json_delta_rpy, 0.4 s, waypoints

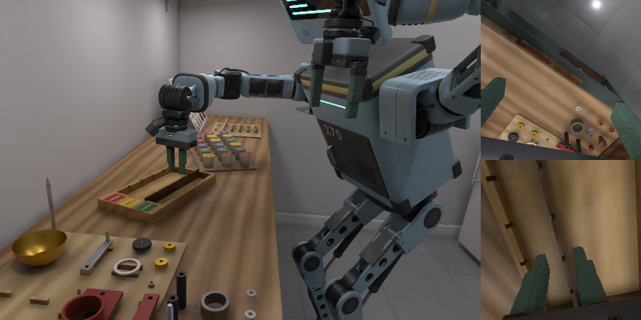R 619 -75 78, -1 -2 -100, 72 -69 0, 26. L 385 311 327, 0 0 -100, 0 100 0, 110. Base. Camera 765 858 421, -33 -89 -31, -94 33 5

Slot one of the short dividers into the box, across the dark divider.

{"right": {"position": {"x": -83.4, "y": -113.3, "z": 24.2}, "rotation": {"roll": 0.0, "pitch": -0.4, "yaw": 3.9}}, "left": {"position": {"x": -0.1, "y": -0.4, "z": 0.1}}}
